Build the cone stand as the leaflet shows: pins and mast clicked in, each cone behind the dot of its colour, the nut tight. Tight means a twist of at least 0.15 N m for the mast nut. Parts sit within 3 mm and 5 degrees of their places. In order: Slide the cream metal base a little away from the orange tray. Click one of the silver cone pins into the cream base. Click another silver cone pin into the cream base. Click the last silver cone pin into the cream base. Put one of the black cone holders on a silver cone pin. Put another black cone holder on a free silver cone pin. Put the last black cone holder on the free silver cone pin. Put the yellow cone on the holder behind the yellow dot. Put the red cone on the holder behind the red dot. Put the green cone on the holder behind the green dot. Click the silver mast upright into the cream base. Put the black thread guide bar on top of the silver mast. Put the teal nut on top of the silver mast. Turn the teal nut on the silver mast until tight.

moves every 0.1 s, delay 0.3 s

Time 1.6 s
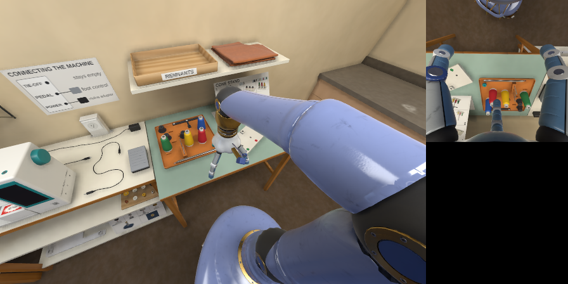C550 R511614329500600501401500511142t500418647i571541647m429541647e542529257

hold
B502500503
B509499513
B517498525
B525498537
B532498548
B539497557
B543497562
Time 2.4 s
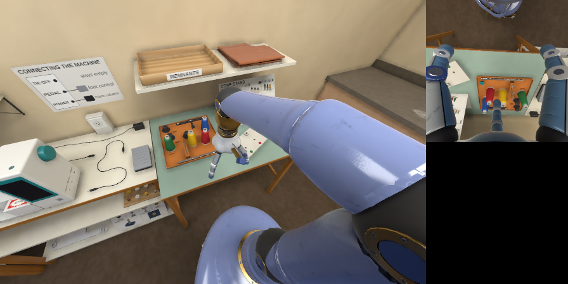C550 R511614329500600501401500511142t500418647i571541647m429541647e542529256

B546498567
B546498568
B544497565
B542497561
B537498554
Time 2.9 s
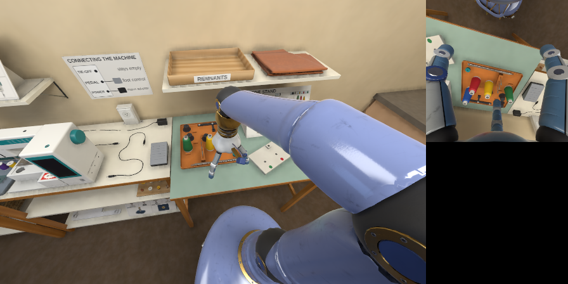C550 R511614329500600501401500511142t500418647i571541647m429541647e542529254

B532498546
B524498534
B515498522
hold
hold
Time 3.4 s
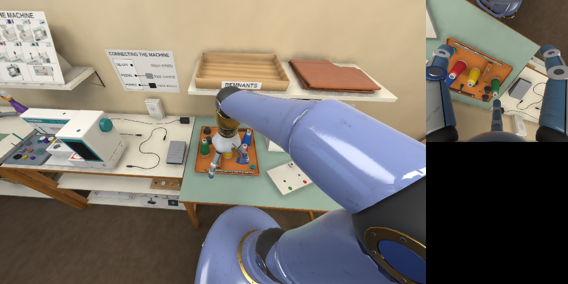C550 R511614329500600501401500511142t500418647i571541647m429541647e542529255

hold
hold
hold
R500504500e500505500
R500512500e500512500
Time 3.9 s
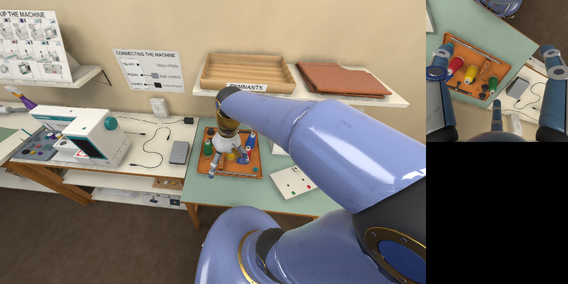C550 R511614329500600501401500511142t500418647i571541647m429541647e542529257

R500520500e500519500
R500525500e500522501
R500527500e499522501
R500524500e500521501
R500520500e500521500
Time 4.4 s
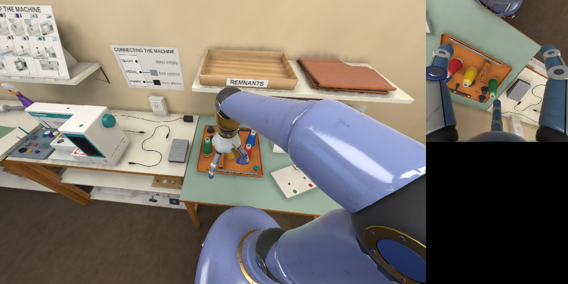C550 R511615329500600501401500511142t500418647i571541647m429541647e542527257

R500519500e500521499
R501517500e501521498
R500510500e501516498
hold
R500500500
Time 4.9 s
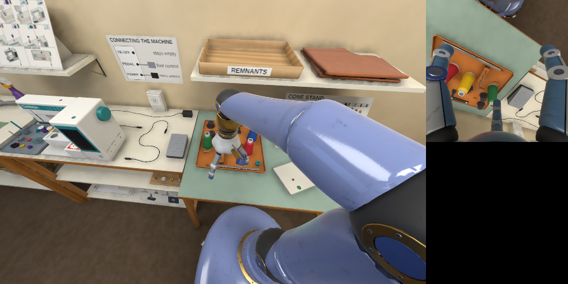C550 R511615329500600501401500511142t500418647i571541647m429541647e542528257

hold
hold
hold
R502500501500502500500
R508499506500507500500
R518498514500517500500
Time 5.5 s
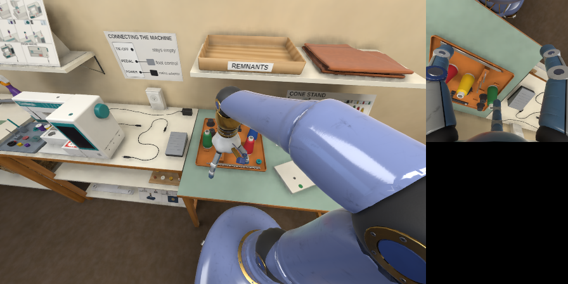C550 R511614329500600501401500511142t500418647i571541647m429541647e542529257

R531497522500529500500
R545496528500540500500
R558496531500548500500
R571496529500555500500
R581496523500559499500
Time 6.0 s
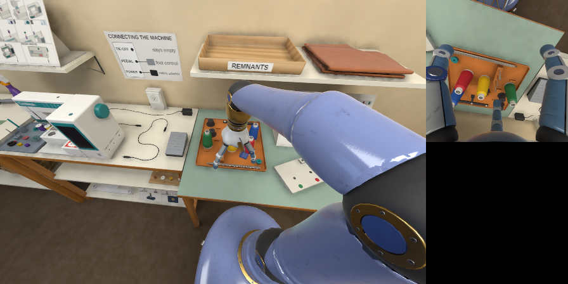C550 R521613336500600501409499542142t500418647i571541647m429541647e542529259

R587496515500561499500
R588497507500559499500e515503518
R582498498500554499500e519503514
R578498491500550498500e520503510
R562499488500540499500
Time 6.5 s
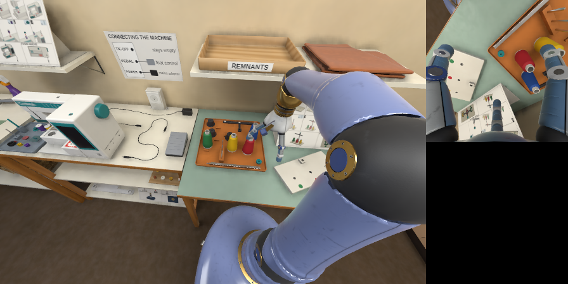C550 R561611348499600500489500599142t500418647i571541647m429541647e544530270

R541499489500527499500
R523499492500515499500
R509500497
R502500499500501499500
hold
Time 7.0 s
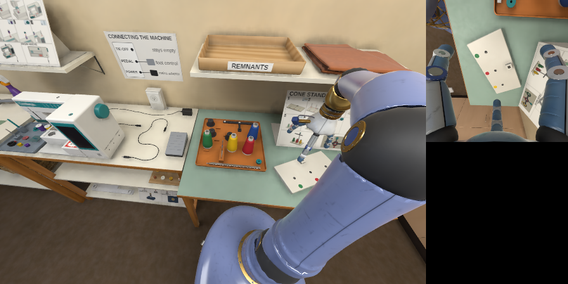C550 R593610344499600500557500582142t500418647i571541647m429541647e552531276

hold
hold
hold
R499500501
hold
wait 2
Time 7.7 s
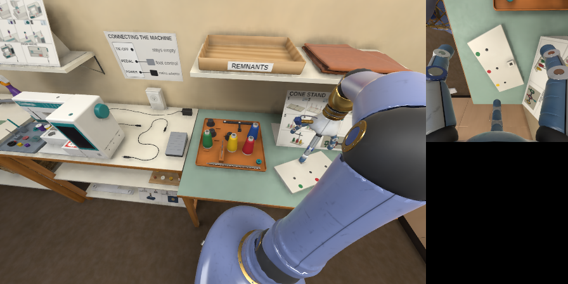C550 R594610343500600500559500581142t500418647i571541647m429541647e552531276

R504509506t500503500i497498500m503498500
R508519513501501500500t500509500i492496500m508496500
R513528520502502500500t500512500i490494500m510494500
R515533523502502501500t500510500i491495500m509495500
R516536526503502501500t500508500i491495500m509495500
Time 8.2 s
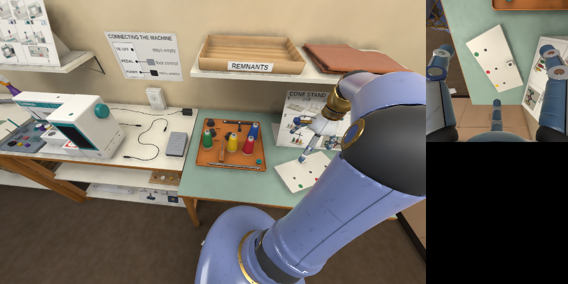C550 R595613345500600500559500581142t500420647i569540647m431540647e553532277

R517537527503503501500t500506500i491495500m509495500
R517537526503503500500t500505500i491495500m509495500
R516536526504502500500t500506500i491494500m509494500
R514533523t500507500i491494500m509494500
R512527519503501500500t500508500i491495500m509495500e517517517
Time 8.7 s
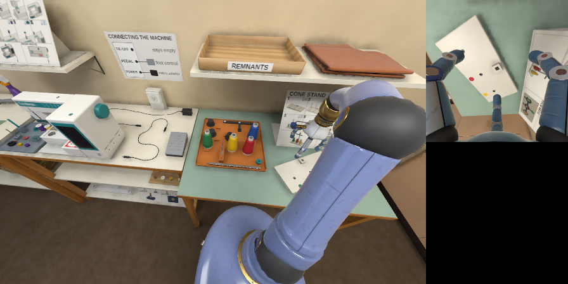C550 R603631358498600503563499578111t500435647i554532647m446532647e562538291

R509520514502502500500t500508500i496498500m504498500
R506513510502501500500t500508500i496498500m504498500
R503506505t500508500
Rt500501500i491495499m509495499
R500500500t500500499i499500500m501500500
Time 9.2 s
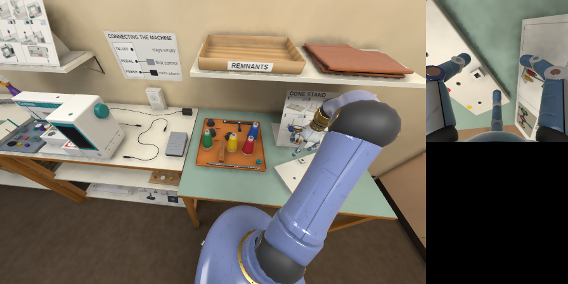C550 R609645369497600507565497576088t500446647i543525647m457525647e570547303

Rt500501500
R500501501t500503500
R500509501500501500500i502501500m498501500
R499519503
R499523503501501500500
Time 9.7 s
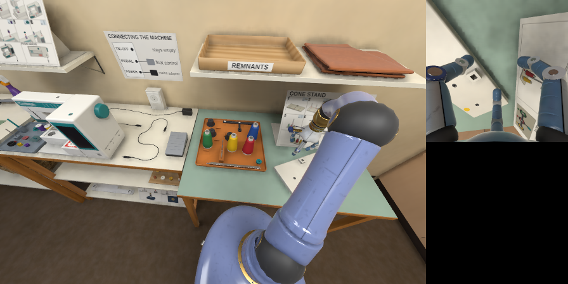C550 R610646370497600508565496576080t500450647i540524647m460524647e571548304

R499522501
R500517499
R500513498
R502507495
R503502491
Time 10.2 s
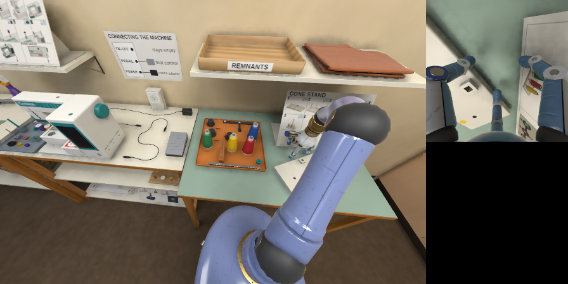C550 R609656371497600508566495575080t500452647i541524647m459524647e573551307

R505500486
R506500482
R508500478t500498500m496497500
R507500479t500497500
R505500483m495497500
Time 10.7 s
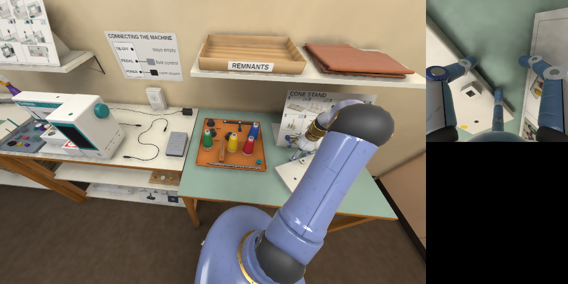C550 R611659367498600509566495575078t500454647i541524647m462527647e574551306

R504500488t500497500m494496500
R503500492t500497500m493496500
Rt500497500m492496500
Rt500497500m492496500
Rm491496500
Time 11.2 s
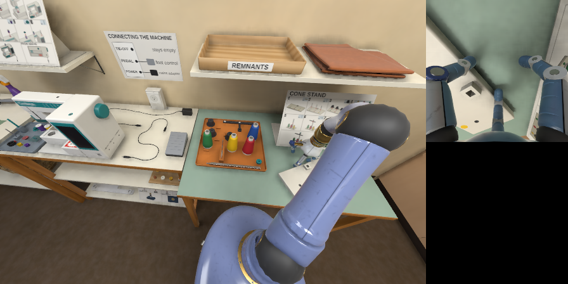C550 R613659360498600509565495575078t500453647i541524647m462526647e575549302

R500498498t500496500m491495500
R499489501m490495500
R495478505
R485471508499499500500t500501500
R474469508499496500500t500502500m501502500
R464471505499495500500m505504500
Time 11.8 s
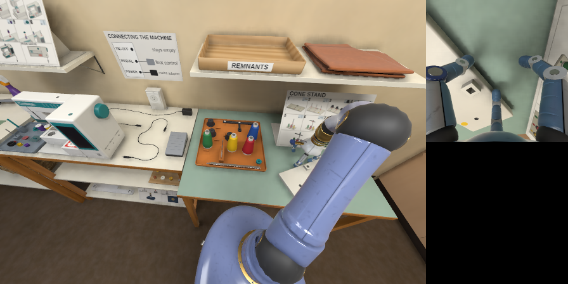C550 R613656360498600509565495576082t500450647i541524647m456521647e574548301

R457473502499495500500t500502500m506504500
R452475501498495499500m504502500
R451478499498495499500
R450480499499495500500
R450481499499495500500
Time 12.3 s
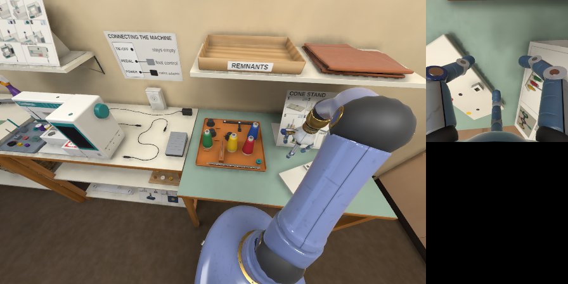C550 R595640363498600507560495580082t500451647i541524647m457524647e564541296

R448483499498495500500
R448484499498495500500
R448485499498495500500
R448487499499495500500
R447489499499494500500
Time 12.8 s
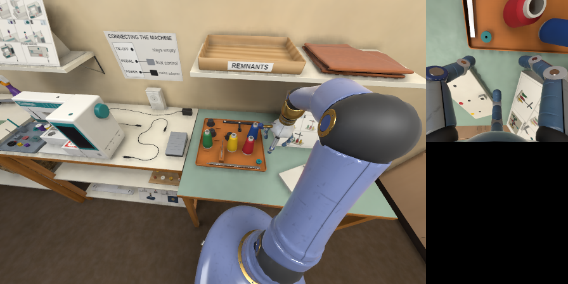C550 R568630362499600505552496585081t500452647i541524647m458524647e552535288

R447490499499494500500
R447492499498495500500
R448494500498495500500
R448497500499494501500
R451501500499494501500
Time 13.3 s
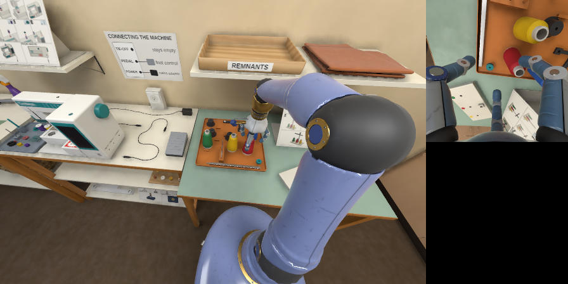C550 R540624361500600503543497590081t500452647i541524647m458524647e544533283

R459508499499495500500
R469513500499495500500
R482515499
R493514499
R498509500
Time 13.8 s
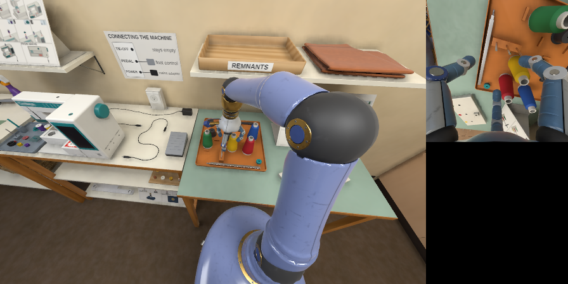C550 R515625361500600501534499594081t500452647i541524647m458524647e539534287

hold
hold
hold
hold
R500510499t500503500i498498500m502499500
R500522498t500508500i493496500m507496500
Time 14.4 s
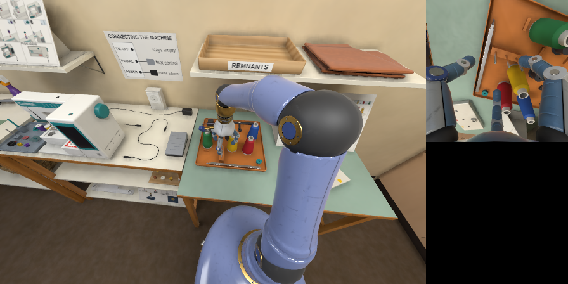C550 R512630361500600500533500595081t500452647i541524647m458524647e537535290

R500531498t500512500i490494500m510494500
R500534498t500512500i489494500m510494500
R500532499t500512500i489494500m511494500
R500528499t500512500i489494500m511494500
R500521500t500512500i489493500m511494500
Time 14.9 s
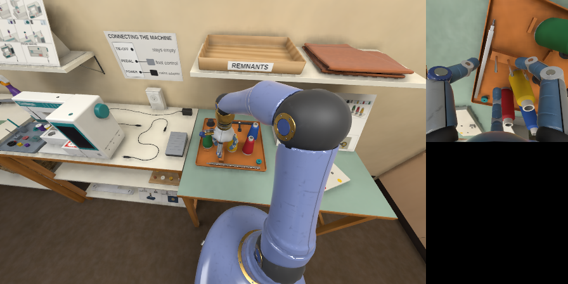C550 R512640360500600500533500595064t500461647i535520647m465520647e537537293

R501514499t500506500i495497500m510494500
R500507500t500505500i495497500m505497500
R500502500t500502499i496498499m503498499
Rt500508497i490494496m507496496
Rt500502499i497498499m503498499
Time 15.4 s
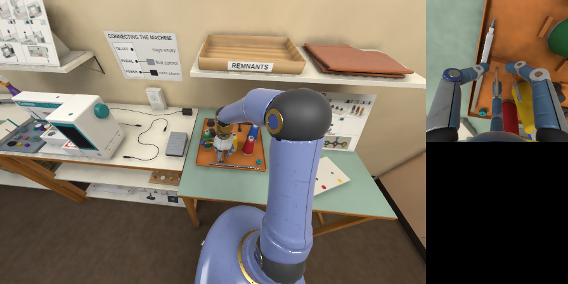C550 R512652360500600500533500595032t500477647i521512647m479512647e536540300

Rt500500501m501500501
Rt500501502i499500502m501500502
Ri498499501m502499501
Rt500505500m504497500
Rt500505500i496497500m504497500
Rt500505500i496498500m504497500
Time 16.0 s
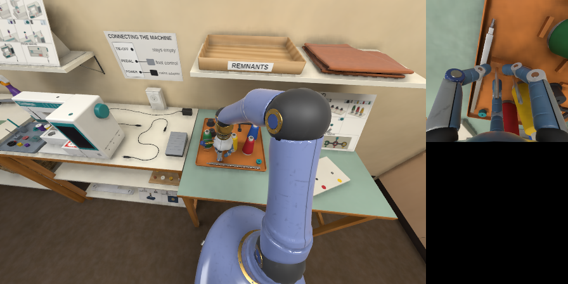C550 R512652360500600500533500595023t500480646i516509646m483510646e536540300

Rt500505500i496498500m504497500
Rt500505500i495498500m505497500
Rt500505500i496497500m505498500
Rt500505500i496497500m505498500
Rt500501500i499499500m503499500
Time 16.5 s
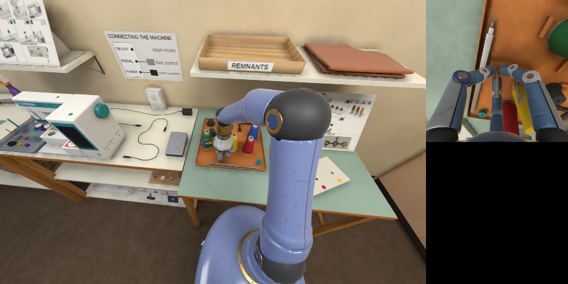C550 R512652360500600500533500595010t500488647i511506647m489506647e536540300

Rt500505497i494496496m506496496
Rt500509494i488493492m511493492
Rt500513492i484491489m515491489
Rt500512493
R500499500
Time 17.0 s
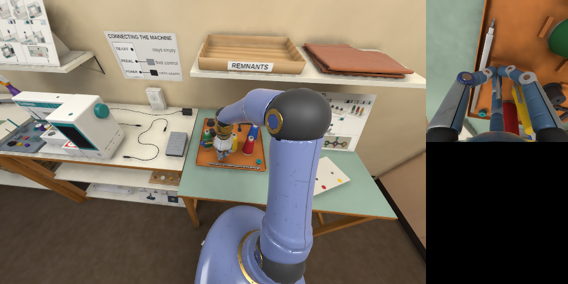C550 R512652360500600500533500595002t500491647i508505647m492504647e536540300

R500494500t500511494
R500487500
R500482500
R500479500
R503478498
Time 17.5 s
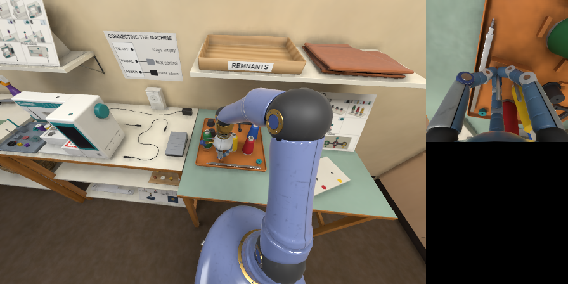C550 R512651360500600500533500595000t500492646i507505646m493504646e536540299

R508476496
R518478492
R529481488
R542486487
R551491488
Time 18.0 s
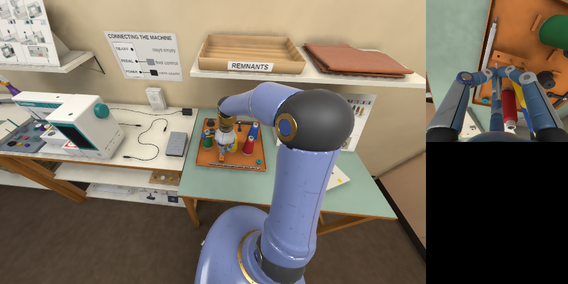C550 R514639359500600501533499595000t500492646i507505646m493504646e537536293

R555496490
R555498491
R556499492
R556500492
R556501492
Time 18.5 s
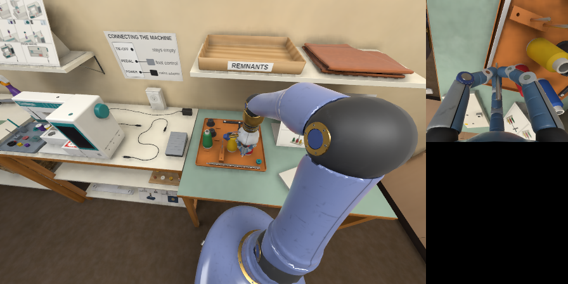C550 R539634353499600501533499595000t500492646i507505646m493504646e543532282

R555501492
R555501492
R555501493
R556501493
R556501492500500500500
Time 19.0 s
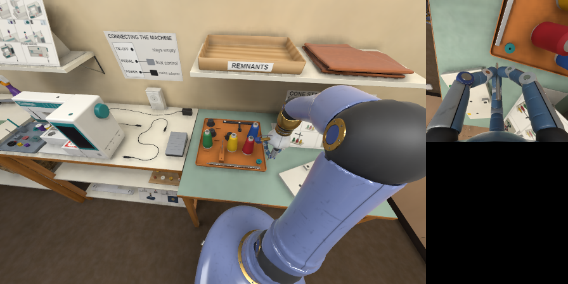C550 R568634348499600500532500595000t500492646i507504646m493504646e548532280

R556501492
R556502492
R555502493e525509509
R556502492
R556502492
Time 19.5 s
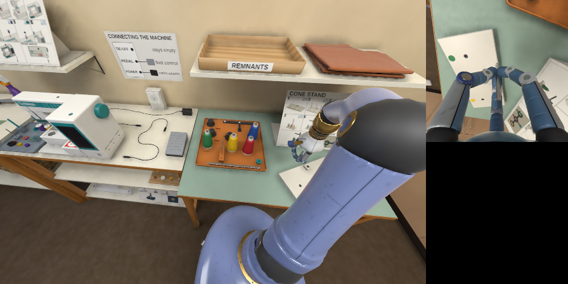C550 R598634344499600500532500595000t500492646i507504646m493504646e557534284

R554504493
R554506493
R552509493
R543514494
R531518496
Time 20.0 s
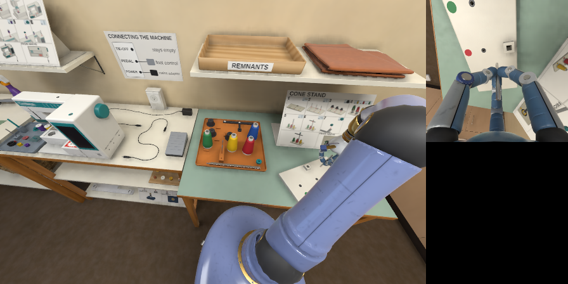C550 R628636340499600500532500595000t500492646i507504646m493504646e572541290

R517519498
R506517500
R501510500
hold
hold
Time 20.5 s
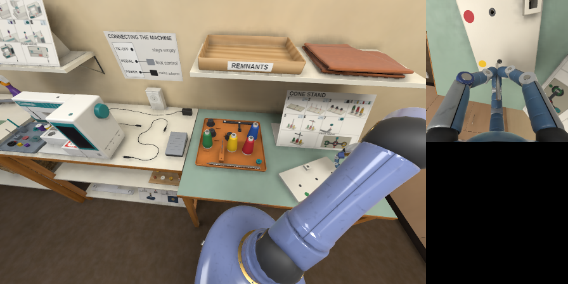C550 R645644338499600500532500595000t500492646i507504646m493504646e585550294

hold
R499502502502500499500
R499505504503500498500
R500505503
R501504501
R502504500
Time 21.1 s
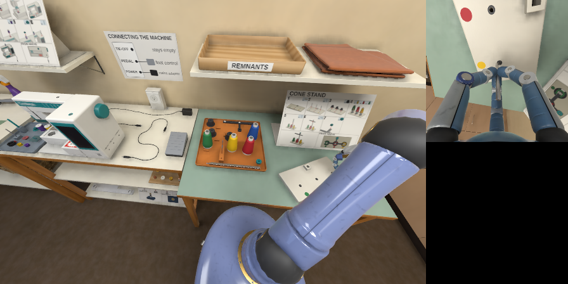C550 R645646338500600501532499595000t500492646i507504646m493504646e585550295

R501503500
R500502500
hold
R500500500
hold
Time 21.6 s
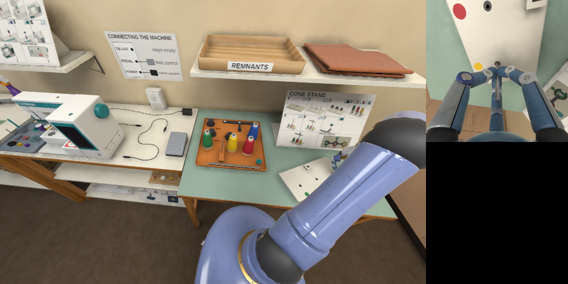C550 R646649339502600503532497595000t500492646i507504646m493504646e586551295

hold
R500502500
R500505500
R499506500
R499507500
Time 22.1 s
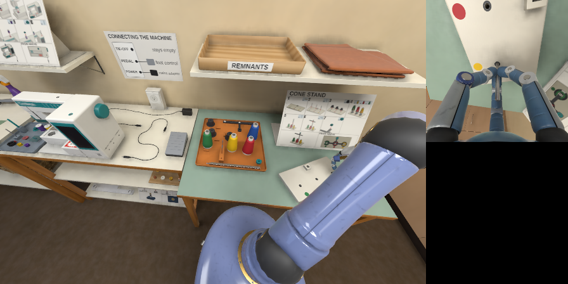C550 R646649339502600503532497595000t500492646i507504646m493504646e586551295

R500507500
R500507500
R500508500
R500508500
Ri486491491m515493491
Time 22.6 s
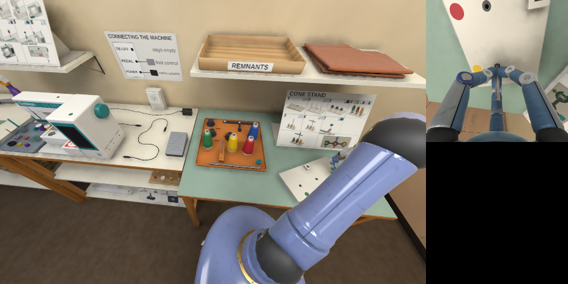C550 R646651340502600503532497595000t500492646i507504646m493503646e586551296

hold
hold
R500501500
R500497500
hold
R500498500
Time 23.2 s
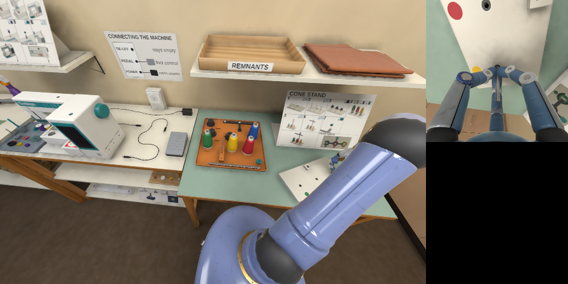C550 R646652340502600503532497595000t500492646i507504646m493504646e587552296

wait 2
Rt500505498i492495496m508496496
Rt500501500i499500500m501500500
Rt500499500i501500500m499500500
R500499500500501500500t500499499i501501499m499501499
Rt500498499i502501499m498501499
R500498500t500497499i502501499m498501499
